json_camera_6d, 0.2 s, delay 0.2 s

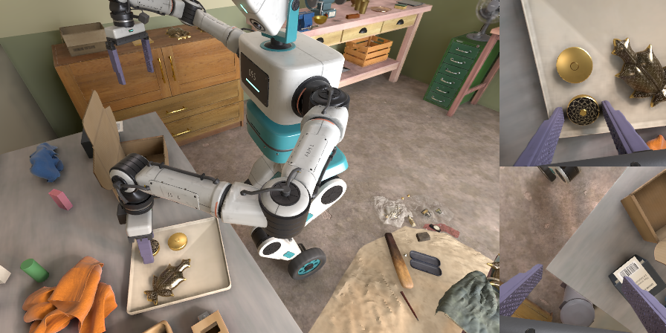R -420 -342 969, -4 76 65, -46 56 -69, 128. L -263 207 677, -12 76 64, 27 65 -71, 62. Base. Camera 1374, -1 -74 -67
{"right": {"position": [-0.420, -0.342, 0.969], "rotation": [0.886, 0.324, -0.332, -0.463, 0.560, -0.687], "gripper": 0.128}, "left": {"position": [-0.263, 0.207, 0.677], "rotation": [0.956, -0.084, 0.283, 0.268, 0.649, -0.712], "gripper": 0.062}, "base": [0.000, 0.000, 0.000]}

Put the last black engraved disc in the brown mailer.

{"right": {"position": [-0.420, -0.342, 0.968], "rotation": [0.886, 0.324, -0.332, -0.463, 0.560, -0.687], "gripper": 0.128}, "left": {"position": [-0.263, 0.207, 0.677], "rotation": [0.956, -0.084, 0.283, 0.267, 0.649, -0.712], "gripper": 0.058}, "base": [0.000, 0.000, 0.000]}
